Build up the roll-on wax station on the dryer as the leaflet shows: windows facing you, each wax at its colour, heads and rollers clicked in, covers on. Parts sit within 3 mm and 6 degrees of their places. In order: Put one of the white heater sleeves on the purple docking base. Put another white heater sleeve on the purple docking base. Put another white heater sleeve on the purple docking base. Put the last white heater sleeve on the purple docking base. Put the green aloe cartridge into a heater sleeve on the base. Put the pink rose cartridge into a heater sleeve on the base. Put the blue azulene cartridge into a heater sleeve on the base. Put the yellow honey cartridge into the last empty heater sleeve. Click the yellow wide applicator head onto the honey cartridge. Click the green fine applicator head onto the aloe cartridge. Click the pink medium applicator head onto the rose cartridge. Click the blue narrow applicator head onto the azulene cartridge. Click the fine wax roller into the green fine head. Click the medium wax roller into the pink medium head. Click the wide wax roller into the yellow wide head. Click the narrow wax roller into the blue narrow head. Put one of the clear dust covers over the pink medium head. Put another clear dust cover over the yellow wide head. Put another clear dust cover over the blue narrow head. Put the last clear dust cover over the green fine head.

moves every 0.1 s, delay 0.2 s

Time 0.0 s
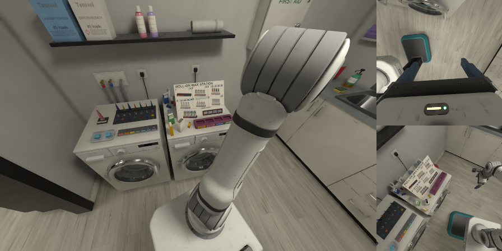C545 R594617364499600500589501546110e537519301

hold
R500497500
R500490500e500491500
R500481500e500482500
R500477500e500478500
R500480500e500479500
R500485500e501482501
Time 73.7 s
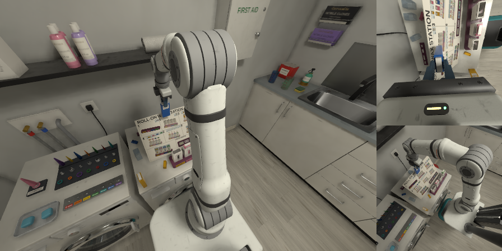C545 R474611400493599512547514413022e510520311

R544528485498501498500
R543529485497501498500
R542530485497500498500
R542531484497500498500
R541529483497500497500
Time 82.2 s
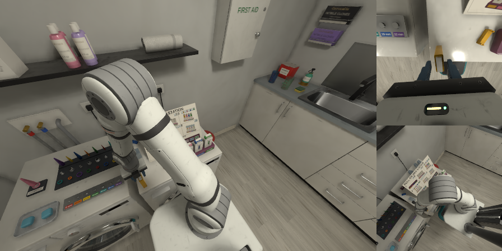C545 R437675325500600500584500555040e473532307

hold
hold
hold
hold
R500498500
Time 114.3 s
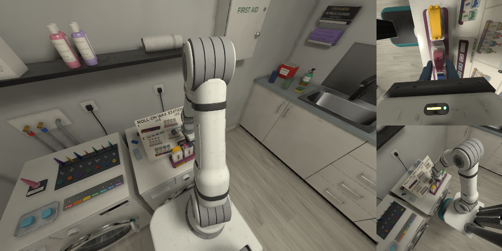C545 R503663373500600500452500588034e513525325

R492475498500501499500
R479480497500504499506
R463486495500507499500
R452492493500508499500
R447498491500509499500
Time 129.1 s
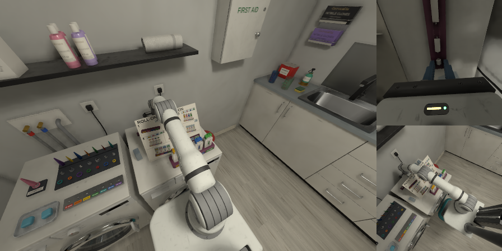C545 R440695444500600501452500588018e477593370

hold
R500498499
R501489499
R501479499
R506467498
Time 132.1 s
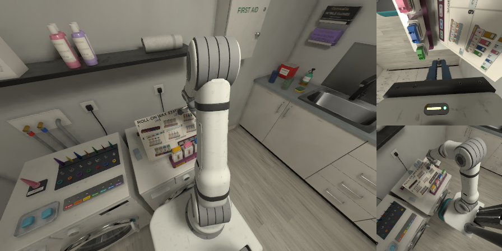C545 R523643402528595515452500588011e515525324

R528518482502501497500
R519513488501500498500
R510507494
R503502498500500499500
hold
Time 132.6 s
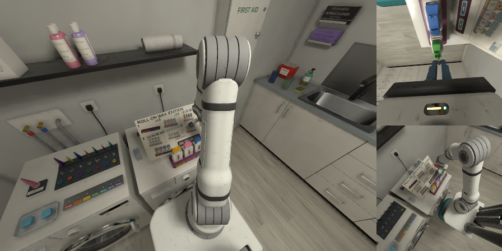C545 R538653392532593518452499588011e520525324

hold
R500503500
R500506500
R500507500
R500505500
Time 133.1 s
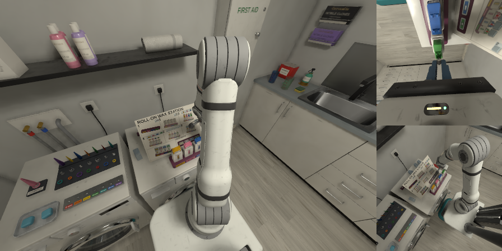C545 R538654392533593518452500588011e520525325

R498503499
R497501498499500501500
R498501498496500506500
R500501499493500511500
R500502499492500514500
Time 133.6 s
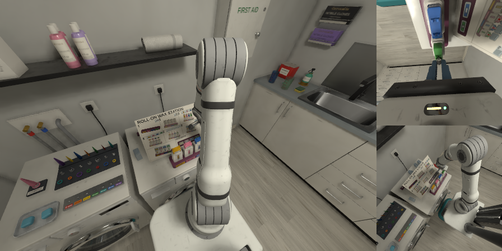C545 R537656392530594516452500588011e521526327

R500502500492500515500
R500501500492500515500
R499501500493500515500
R500501500496500510500
R501501501498500503510
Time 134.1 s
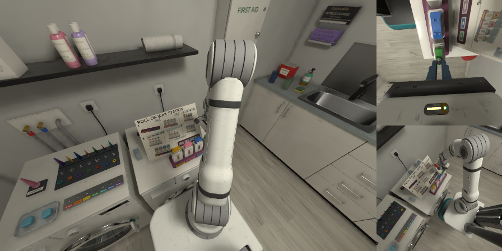C545 R537657391503600502453500588011e527528330

R500501500499500500505
hold
hold
R500498500
R498493499
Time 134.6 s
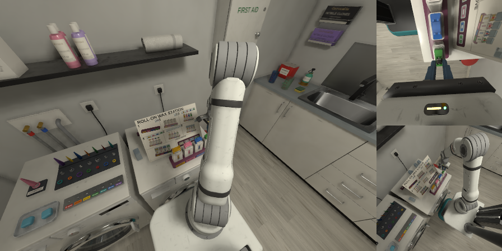C545 R537657392500600500453500588016e528528331

R496489498
R497492498
hold
R500500500
R500500500500500500484
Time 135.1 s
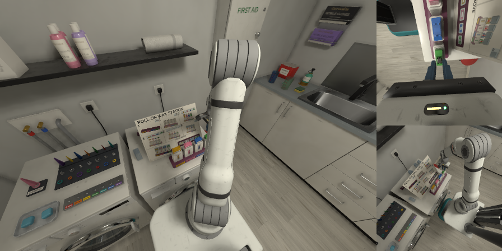C545 R536654391500600500453500588016e527527329

hold
hold
hold
hold
hold
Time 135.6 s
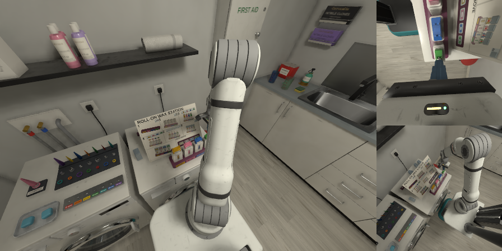C545 R536654391500600500453500588000e527527328

R500502500
R500505500
R500508500
R500509500
R500509500
R500510499
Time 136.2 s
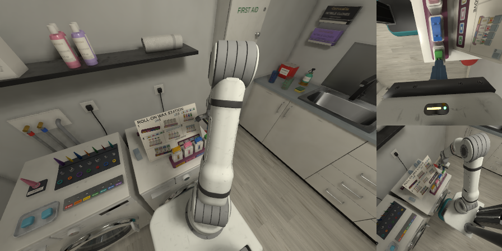C545 R536657391500600500453500588000e527528330

R500512499
hold
hold
R500504500
R500498500499500500520
R500497500
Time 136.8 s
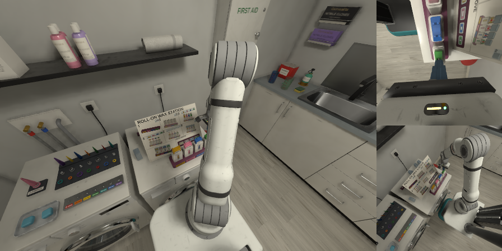C545 R536657392500600500453500588000e527528331

hold
hold
hold
hold
R500499499500500501500
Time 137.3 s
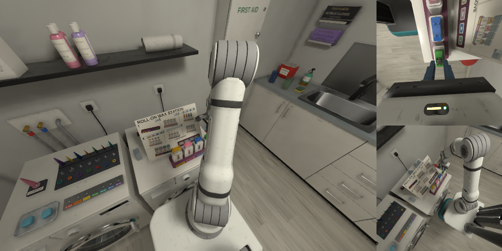C545 R536656391500600500453500588020e527528330

R500500499498500505500
R500501499495500509500
R499502500491500515500
R498502499488499521500
R498502499488499523500
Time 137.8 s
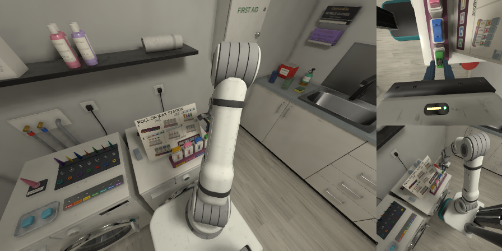C545 R535656391487599492453501588020e531530333

R499501499489500521500
R499500499492500516500
R499500500494500511500
R499500500497500506500
R500500500499500502480
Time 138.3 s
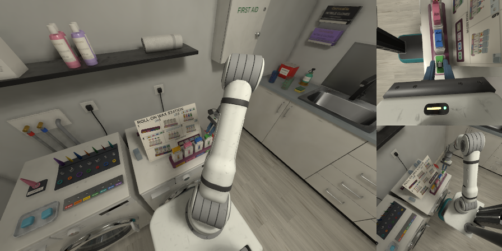C545 R535657391456586475452500588020e541539343

R500500499
hold
hold
hold
hold
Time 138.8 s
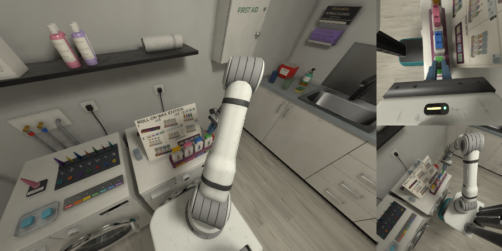C545 R535657391454585475452500588011e541539344

R500499500
R500495500
R500490500
R500492499
hold
R500499500
hold
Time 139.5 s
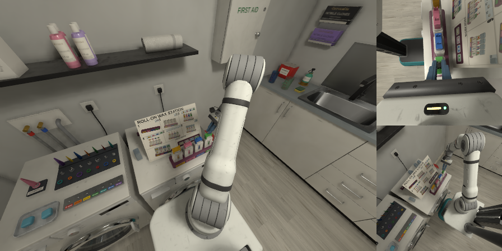C545 R534654391454585475452500588011e541538343

hold
hold
R501505500
R500510500500500500510
R500507500500500500507
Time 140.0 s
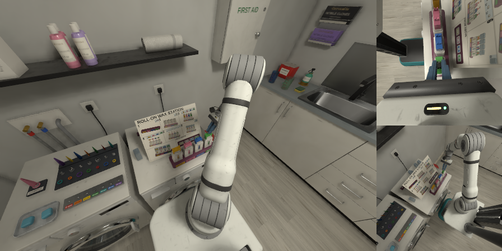C545 R534654390454585475452500588011e541538343

hold
hold
R500498500
R498490502
R494480504500500499510
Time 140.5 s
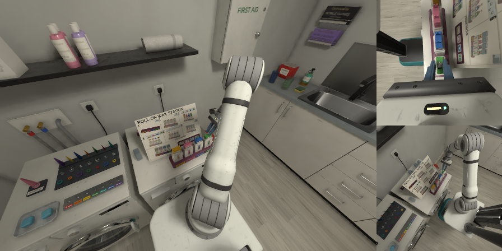C545 R535657391454585475452500588018e541539344

R485472510501500498500
R475469518502499498500
R468469524503499497500
R464471526503499497500
R462473528504499497500
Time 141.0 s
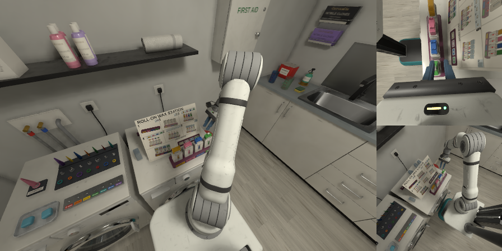C545 R528646395456587476452500587027e536535340

R461475529504499497500
R460477529503500497500
R459479529503500496500
R459482530504499496500
R458486530504499496500
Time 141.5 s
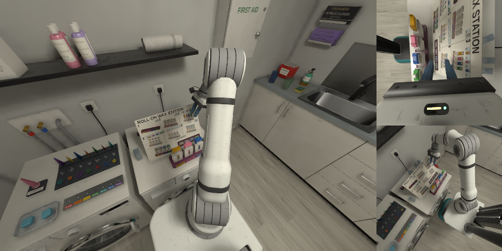C545 R506630412464591481450498587028e522534340

R457492530504500496500
R455498530504500496500
R456507527503500496500
R458517523503500495500
R460527518503501495500
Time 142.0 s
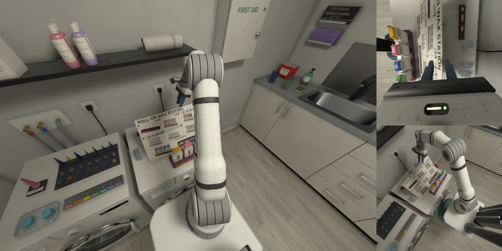C545 R484625426471595486449497586028e513539347

R462533513503501495500
R465538510503501495500
R466541507503502495500
R467543505503502495500
R468544504503502495500
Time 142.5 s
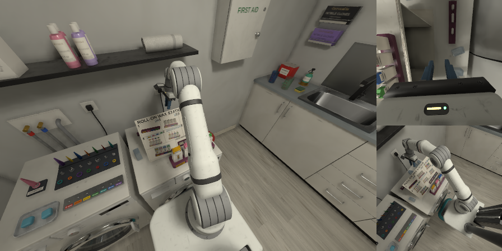C545 R461643436482598491449498586028e497554358

R469544503502502495500
R470544502502502495500
R470544502503502495500
R470544502503502495500
R471543502502502495500
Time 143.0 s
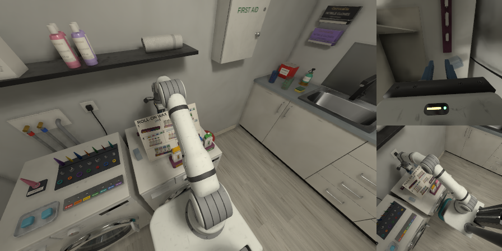C545 R446664437491599495452500588028e486567363

R473541502502501496500
R479532501502501497500
R486522500502501498500
R493510500
R498503500
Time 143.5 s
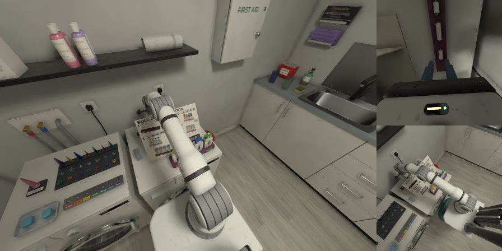C545 R432686438499600499455501589028e474586366

R500500500500500500500
hold
hold
R500505500
R500511500
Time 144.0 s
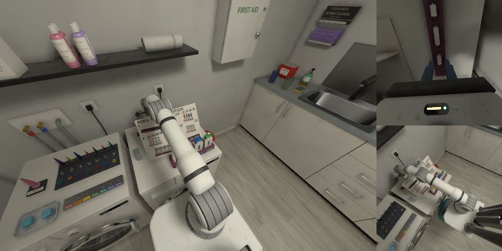C545 R429689438500600500455500589028e472589366

R500515500
R500513500
R501508500
hold
hold
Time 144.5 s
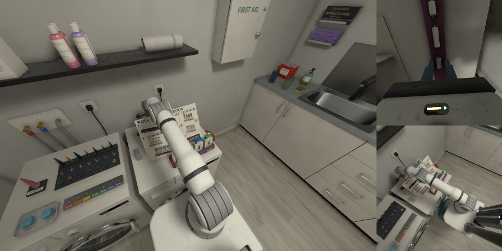C545 R429695438500600500455500589028e471593367

R500499500500500500472
hold
hold
hold
hold
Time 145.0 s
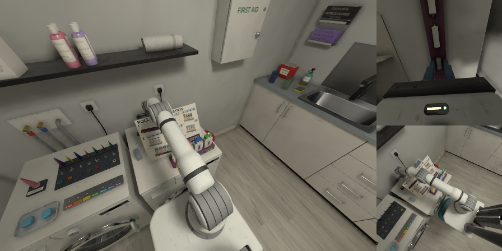C545 R429696438500600500455500589017e471594367

hold
R500498499
R500489499
R501478499
R505466497
R509458494
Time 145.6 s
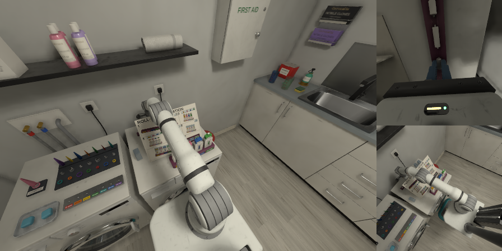C545 R429693438500600500455500589011e472590366

R513452491
R517450489501501499500
R519449488
R519450487
R520451486
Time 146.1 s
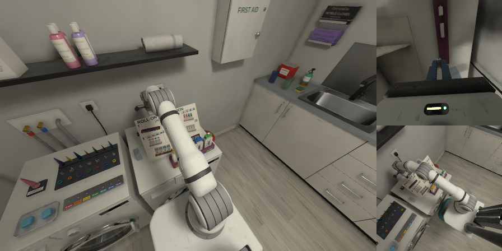C545 R435671435500600501455499590011e476572361

R521452485
R523452484500501499500
R524453483
R525456481501500499500
R527460478
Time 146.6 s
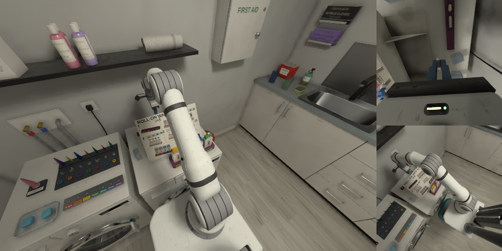C545 R446645427501600502456499590011e486550350

R530468474500500498500
R533479470500500498500
R535494466501500498500
R536507463501499497500
R536516463500499497500
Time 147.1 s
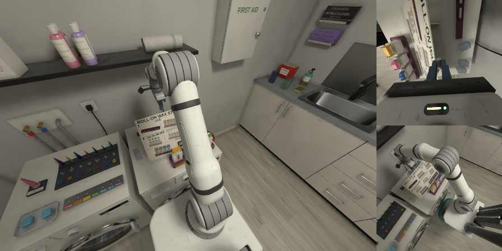C545 R461626414503600503456498590011e497533334

R534522465500499497500
R534525466501499497500
R533526466501499496500
R532527466501499496500
R532528467501499497500
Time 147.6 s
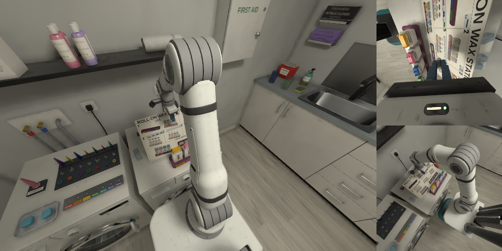C545 R481635395507600506455498589011e506524320

R531528468501499497500
R529526470500499497500
R522520476500499498500
R516514483
R508507491500500499500
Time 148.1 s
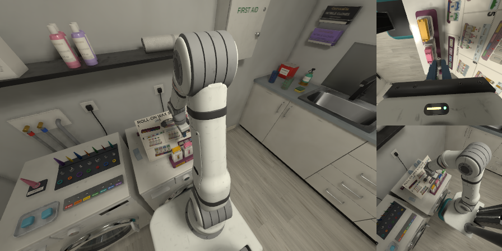C545 R498650378513599507453500588011e510522315

R503502497
hold
hold
R501504500
R501508500
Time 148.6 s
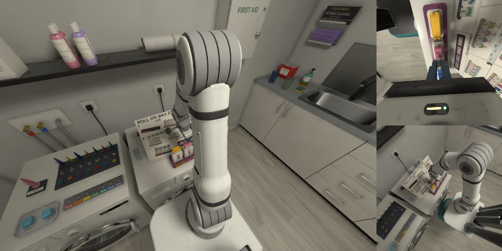C545 R502653373514599507452500588011e511521314

R501508500
R500505500
R498502499
R497501498500500501500
R497502499498499504500
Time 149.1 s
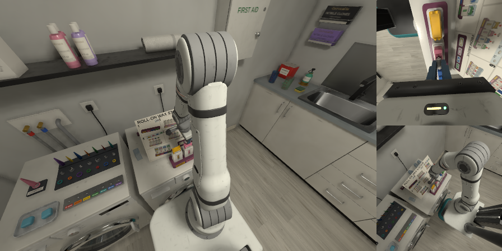C545 R502656373514599507452500588011e510522317

R499503500496499508500
R500504500495500509500
R500503500495500509500
R501503500
R502504500499500502500
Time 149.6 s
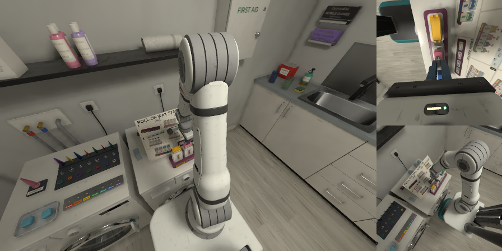C545 R501658372505600503452500588011e512523319

R501507500
R501509500
R501510499
R500509499
R500503499
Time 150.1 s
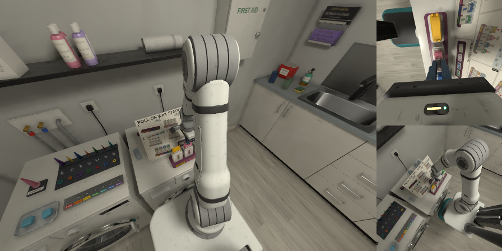C545 R502659373500600501452499588011e513524321

R501496499
R501488500
R500482500
R500487499
hold
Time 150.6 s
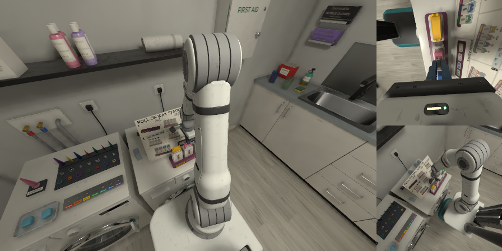C545 R502657372500600500452500588011e513523318

R500499500
hold
R500500500
R500508500
R500516500500500500510
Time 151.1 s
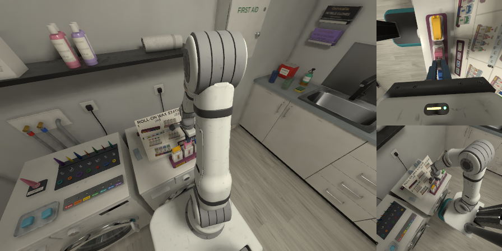C545 R502654372500600500452500588011e514522316

R500513500500500500509
hold
hold
R500498500
R499489501
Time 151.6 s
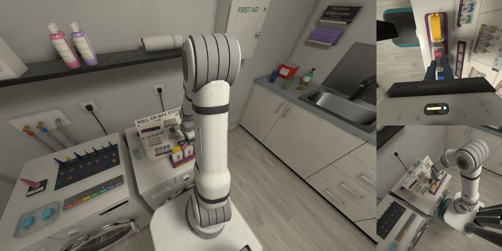C545 R502658372500600500452500588020e513523320

R497477503500500500508
R489469509
R479467518
R471468527500501499500
R467470531
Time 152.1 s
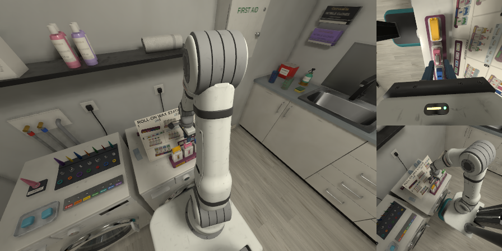C545 R500650375500600500452500588028e513521315

R464473533
R463476534
R462478535501500500500
R461479535
R460482535
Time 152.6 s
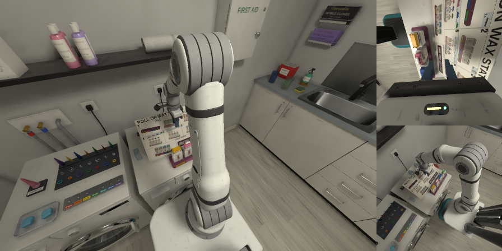C545 R482634391501600500453500588028e508523318

R460487536
R459494536500501500500
R459502535
R461513531
R465523526
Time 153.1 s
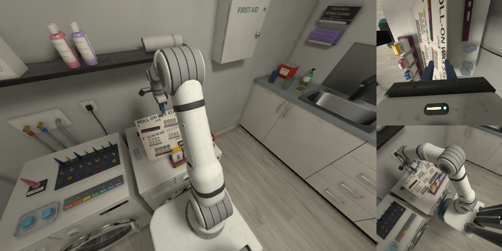C545 R458626412502600501453500588028e494535336

R467533520
R469541517501500502500
R471546513
R473548511500500501500
R474549509
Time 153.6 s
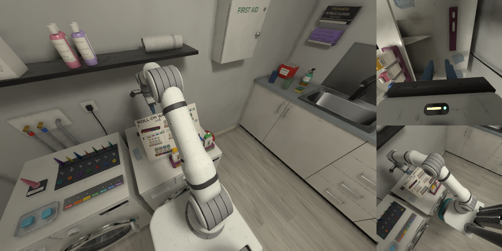C545 R441640423501600501453500588028e484549347

R474550508
R475550507
R476550507
R477549507
R478546506
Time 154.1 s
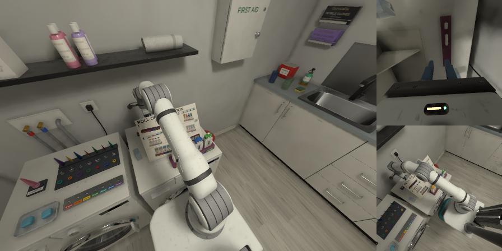C545 R426667428501600500453500588028e472569357

R482536504
R488525503500499501500
R494512502
hold
R500499500
